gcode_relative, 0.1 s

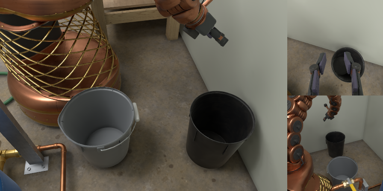R 687 111 554, 39 60 -70, 89 -45 11, 44. Camera 836 -509 991, -36 53 -77, 83 56 0

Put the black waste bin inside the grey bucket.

G91 G1 X0.1 Y-0.1 Z-6.6
